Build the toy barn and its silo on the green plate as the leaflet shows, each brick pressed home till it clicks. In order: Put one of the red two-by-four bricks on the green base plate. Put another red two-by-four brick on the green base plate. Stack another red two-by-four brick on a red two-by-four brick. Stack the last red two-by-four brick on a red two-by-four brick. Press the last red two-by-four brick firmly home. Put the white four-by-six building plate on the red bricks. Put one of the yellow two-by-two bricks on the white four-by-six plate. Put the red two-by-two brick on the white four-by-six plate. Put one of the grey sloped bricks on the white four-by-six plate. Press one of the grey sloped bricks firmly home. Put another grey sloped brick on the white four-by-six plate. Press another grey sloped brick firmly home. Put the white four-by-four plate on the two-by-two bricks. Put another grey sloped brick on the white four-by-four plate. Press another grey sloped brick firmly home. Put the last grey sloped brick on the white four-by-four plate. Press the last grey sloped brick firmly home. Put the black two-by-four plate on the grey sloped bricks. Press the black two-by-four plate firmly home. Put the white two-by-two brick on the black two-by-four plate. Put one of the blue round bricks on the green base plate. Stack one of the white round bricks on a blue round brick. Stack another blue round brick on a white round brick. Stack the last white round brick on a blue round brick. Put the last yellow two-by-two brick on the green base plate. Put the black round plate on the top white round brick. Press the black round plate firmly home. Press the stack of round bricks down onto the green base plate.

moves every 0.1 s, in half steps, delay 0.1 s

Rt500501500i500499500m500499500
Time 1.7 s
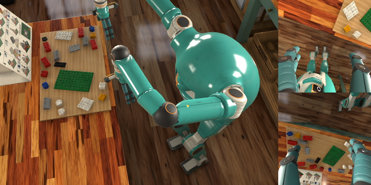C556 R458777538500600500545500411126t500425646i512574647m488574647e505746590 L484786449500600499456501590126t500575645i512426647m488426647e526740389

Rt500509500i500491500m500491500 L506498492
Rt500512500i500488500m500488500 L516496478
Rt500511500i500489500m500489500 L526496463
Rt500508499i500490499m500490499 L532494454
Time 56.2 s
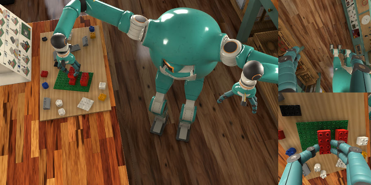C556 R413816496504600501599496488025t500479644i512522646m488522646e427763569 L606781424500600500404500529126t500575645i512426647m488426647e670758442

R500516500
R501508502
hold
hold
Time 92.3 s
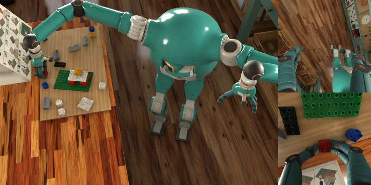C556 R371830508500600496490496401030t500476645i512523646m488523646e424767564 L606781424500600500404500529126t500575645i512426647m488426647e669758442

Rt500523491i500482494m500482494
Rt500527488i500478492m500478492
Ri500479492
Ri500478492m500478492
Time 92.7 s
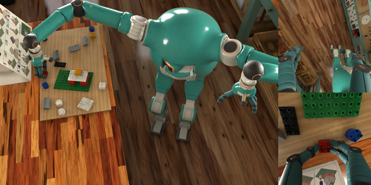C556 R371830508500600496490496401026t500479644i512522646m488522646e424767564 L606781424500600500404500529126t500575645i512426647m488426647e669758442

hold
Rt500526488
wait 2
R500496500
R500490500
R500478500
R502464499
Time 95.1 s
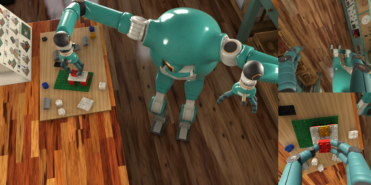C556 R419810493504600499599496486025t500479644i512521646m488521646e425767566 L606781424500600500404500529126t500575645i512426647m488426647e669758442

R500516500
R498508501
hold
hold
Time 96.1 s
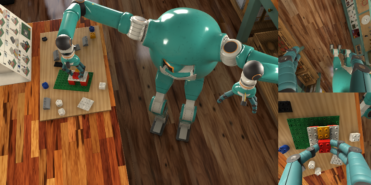C556 R420814493504600500599496489025t500479644i512521646m488521646e425768567 L606781424500600500404500529126t500575645i512426647m488426647e670758442

R499516503
R500510500
R500506500
hold
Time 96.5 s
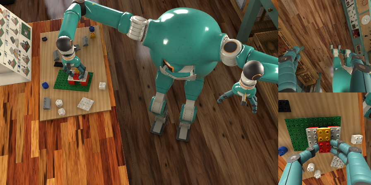C556 R420817494504600500599496489025t500479644i512521646m488521646e425769568 L606781424500600500404500529126t500575645i512426647m488426647e670758442

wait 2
R500508500
R500512500
R498516501499500498500
R498518501499500496500
R500514500501500502500
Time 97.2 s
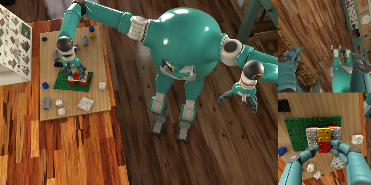C556 R420818494504600499599496489025t500479644i512521646m488521646e426769568 L606781424500600500404500529126t500575645i512426647m488426647e669758442

R503512501502500508500
R501508502501500504500
R500504500499500498500
R500502500
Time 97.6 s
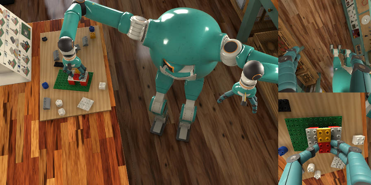C556 R420818494502600499599498490025t500479644i512521646m488521646e426769568 L606782424500600500404500529126t500575645i512426647m488426647e669758442

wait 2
Rt500513496i500489497m500489497
Rt500501500i500499500m500499500
Rt500499500i500501500m500501500
Rt500498500i500503500m500503500
Rt500498500
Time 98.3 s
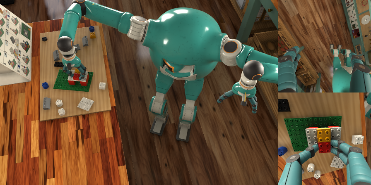C556 R420818494503600499599497490029t500476645i512523646m488522646e426769568 L606781424500600500404500529126t500575645i512426647m488426647e670758442

Ri500502500m500502500
Rt500498500
hold
hold
Rt500499500
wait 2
R498488501t500499500
R498474501
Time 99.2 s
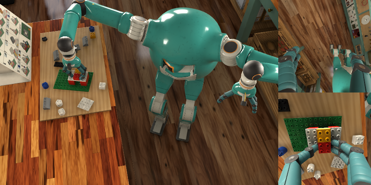C556 R420818494503600499599497489033t500475644i512525646m488525646e426769569 L606781424500600500404500529126t500575645i512426647m488426647e669758442

R497464499502502499500i500501500m500501500
R494462494502508499500t500495501i500505500m500505500
R479468479500524500500t500486501i500514500m500514500e494478475
R462478466500540500500t500481501i500519500m500519500
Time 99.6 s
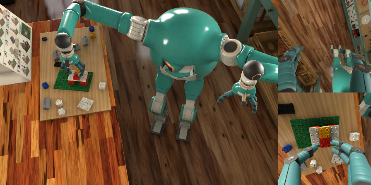C556 R419811493503600499599497485039t500472645i512528646m488527646e425768567 L606781424500600500404500529126t500575645i512426647m488426647e669758442

R445490452500556500500
R434496443501566502500i500509500m500509500
R428502439501572502500
R428508437501574502500
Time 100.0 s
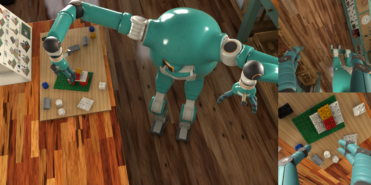C556 R408808484503600498587497450071t500455645i512544646m488544646e423763557 L606781424500600500404500529126t500575645i512426647m488426647e669758442

R426516437501576502500t500499500
R427520439501574502500
R432524442501570504500
R440528448501562504500
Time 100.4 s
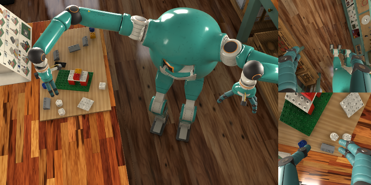C556 R393811470502600498548497412074t500454645i512545646m488545646e422757540 L606781424500600500404500529126t500575645i512426647m488426647e669758442

R452534460501548502500
R466536473501534502500
R483530486499518503500
R494522495498506501500
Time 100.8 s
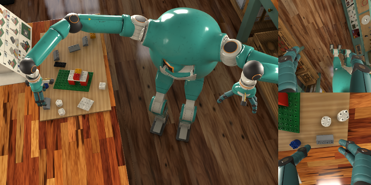C556 R383818461501600499513499401074t500454645i512545646m488545646e424755524 L606781424500600500404500529126t500575645i512426647m488426647e670758442

R498514501
R500508500
hold
hold
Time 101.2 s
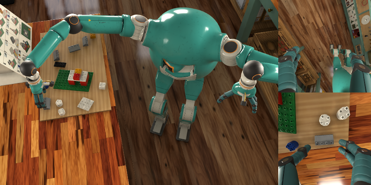C556 R382821460501600498510498401074t500454645i512545646m488545646e424756523 L606781424500600500404500529126t500575645i512426647m488426647e669758442

hold
R502510499
R504522499
R504536501500498500500
R504542501
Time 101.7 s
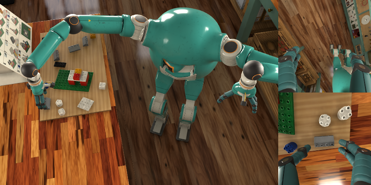C556 R382824460500600498510498401074t500454645i512545646m488545646e424756523 L606781424500600500404500529126t500575645i512426647m488426647e670758442

R503536501
R500524500
R500514500
R500508500
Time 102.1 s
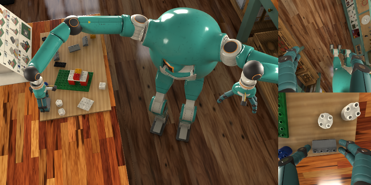C556 R383831460501600498511498401074t500454645i512545646m488545646e424758523 L606781424500600500404500529126t500575645i512426647m488426647e670758442

R500504500
hold
hold
Rt500508500i500491500m500491500
Rt500504500i500497500m500497500
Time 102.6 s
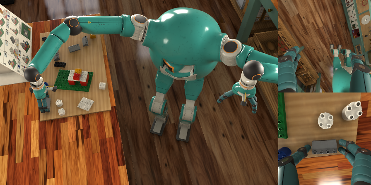C556 R383832460501600498511498401073t500454645i512545646m488545646e424758522 L606781424500600500404500529126t500575645i512426647m488426647e670758442

Rt500513499i500490500m500490500
Rt500505500i500495500m500495500
Rt500501500i500495500m500495500
Rt500510498i500493499m500492499
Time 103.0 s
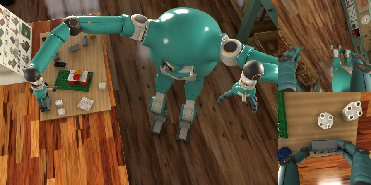C556 R383832460501600498511498401061t500461646i512538647m488538647e424758523 L606781424500600500404500529126t500575645i512426647m488426647e670758442

Rt500523495i500485498m500484498
Rt500532490i500478495m500478495
Rt500530491m500477495
Ri500477495m500476495
Rt500527493i500478496m500477496
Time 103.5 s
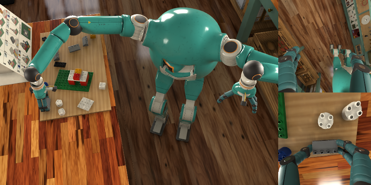C556 R383832460501600498511498401057t500463645i512538646m488538647e424758523 L606781424500600500404500529126t500575645i512426647m488426647e669758442

Rt500526494i500479496m500478496
Rt500525494m500479496
R500498500t500524494i500480496m500480496
R500492500
R500484500i500481496
R500476500m500481496
R503464501
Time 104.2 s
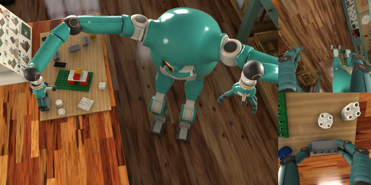C556 R383830460500600498511498401058t500463645i512538646m488538647e424757523 L606781424500600500404500529126t500575645i512426647m488426647e669758442

R505450503
R517444514500502500500
R536444529502506499500
R560450546502510499500
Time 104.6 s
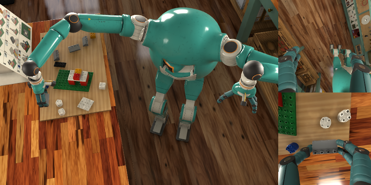C556 R384821462500600498511498401058t500463645i512538646m488538647e423756527 L606781424500600500404500529126t500575645i512426647m488426647e670758442

R579458559500512500500
R588466569500512500500
R594472573501514497500
R594480573501514497500
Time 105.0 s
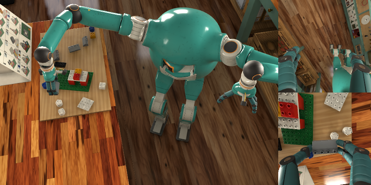C556 R400811474499600498503498400058t500463645i512538646m488538647e422760547 L606781424500600500404500529126t500575645i512426647m488426647e670758442

R594490573501514497500
R588498569501512497500
R580504561501512497500
R560514546503508497500
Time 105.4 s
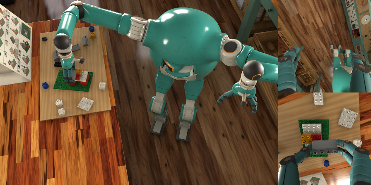C556 R419808489499600497493497400058t500463645i512538646m488538647e424770563 L606781424500600500404500529126t500575645i512426647m488426647e670758442

R541524531503506497500
R524526516
R509524508
R503518501
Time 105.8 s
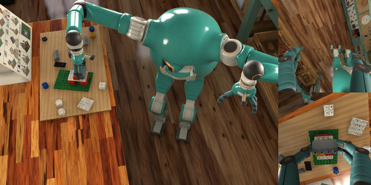C556 R428812496499600498488498401058t500463645i512538646m488538647e426774570 L606781424500600500404500529126t500575645i512426647m488426647e670758442

R500512500
hold
hold
hold
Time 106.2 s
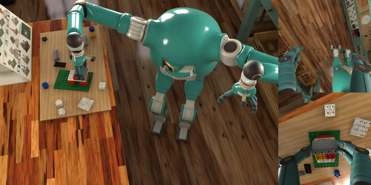C556 R429815497500600499488499401058t500463645i512538646m488538647e426775571 L606781424500600500404500529126t500575645i512426647m488426647e669758442

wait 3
R498508501498500501500
R498516501496498501500
R498516501
R498514501
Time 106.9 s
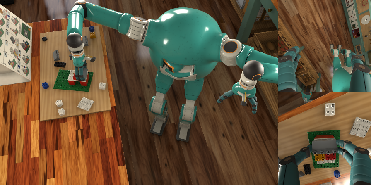C556 R428817497500600497488497401058t500463645i512538646m488538647e426775572 L606781424500600500404500529126t500575645i512426647m488426647e669758442

R500510500
R500506500
hold
hold
hold
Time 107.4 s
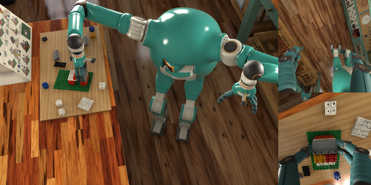C556 R428818497499600497489497401059t500462645i512538647m488538647e427776572 L606781424500600500404500529126t500575645i512426647m488426647e669758442

Rt500512498i500490499m500490499
Rt500501500i500500501m500500501
Rt500499500i500501500m500501500
Rt500498500i500503500m500503500
Rt500497500i500503500m500503500
hold
Ri500501500m500501500
Rt500498500
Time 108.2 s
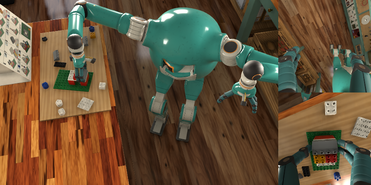C556 R428819497499600497489497401066t500459645i512541647m488542647e427776572 L606781424500600500404500529126t500575645i512426647m488426647e670758442

R500494500
R500480500
R500470500
R500466500
R500472500501498502500t500509501i500492500m500492500
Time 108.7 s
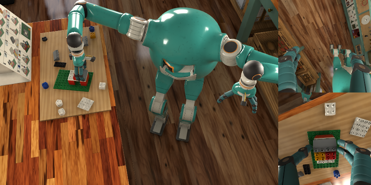C556 R428815497499600497489497401067t500457645i512541647m488541647e426776572 L606781424500600500404500529126t500575645i512426647m488426647e669758442

R500486500503494501500t500512501i500488500m500488500
R502496499502488499500t500512500i500488500m500488500
R504500499502482499500t500512500i500488500m500488500
R504500499502476499500t500513500i500488500m500487500e499492498
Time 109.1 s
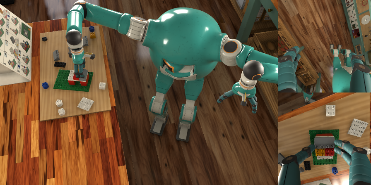C556 R428811497499600498492498400051t500466646i512534647m488534647e426775570 L606781424500600500404500529126t500575645i512426647m488426647e669758442

R504500501502472499500t500512500i500488500m500487500
R504500501502470499500t500503499i500497499m500497499
R504500499502472499500t500512496i500490497m500490497
R502500499502478499500t500502499i500498499m500498499
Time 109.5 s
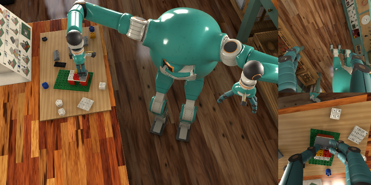C556 R429811497500600499513499401022t500480646i512520647m488519647e426774570 L606781424500600500404500529126t500575645i512426647m488426647e670758442

R502500499502486499500t500512496i500491497m500490497
R502500499500492500500t500499502i500500501m500500501
R500500500t500503500i500498500m500498500
Rt500511495i500491497m500491497
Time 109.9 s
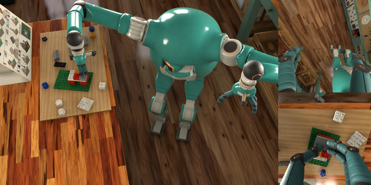C556 R430811497500600500525500403007t500489643i512513644m488512645e425774569 L606781424500600500404500529126t500575645i512426647m488426647e670758442

Rt500501500i500500501m500500501
Rt500494503m500503502
Rm500506503
Ri500503501
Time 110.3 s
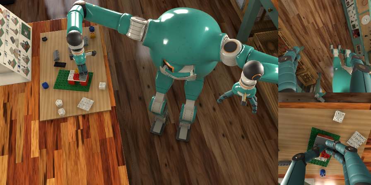C556 R430811497500600500525500403005t500490643i512512645m488511646e425774569 L606781424500600500404500529126t500575645i512426647m488426647e670758442

hold
R500504500t500499500m500501500
R500512500
R500516500
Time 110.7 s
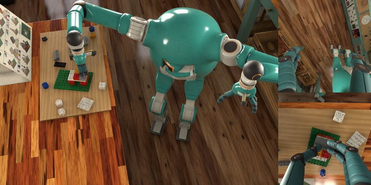C556 R430811497500600500525500403013t500485646i512515646m488514647e425774569 L606781424500600500404500529126t500575645i512426647m488426647e670758442

R501516502
R501516502
R500522500
R500524500
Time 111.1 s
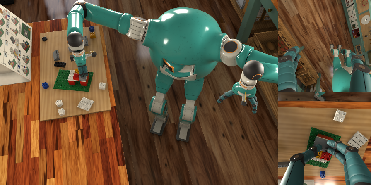C556 R430814497499600499525500403014t500484645i512515646m488515646e426775570 L606781424500600500404500529126t500575645i512426647m488426647e670758442

R500522500
R500522500t500502500i500499500m500499500
R502522499t500506499i500495499m500496499
Rt500510497i500492498m500493498
